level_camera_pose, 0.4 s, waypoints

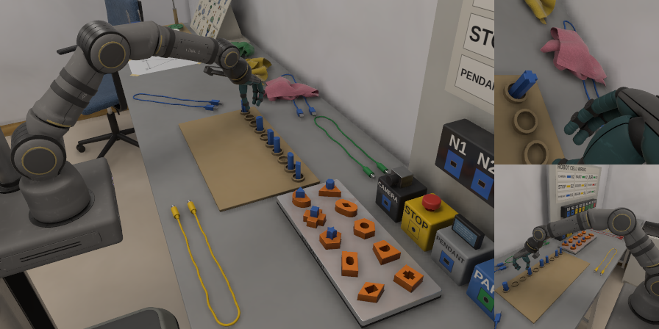R -27 552 1124, 0 100 -1, 64 1 76, 25, tips 12 20 104, 20 58 105, 5 58 106. Base. Camera 635, -4 56 82, 100 7 0
R493638531500600499564501576025t500500500i500500500m500500500 B500500500

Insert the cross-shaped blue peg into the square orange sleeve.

R487639554500600500542500591025
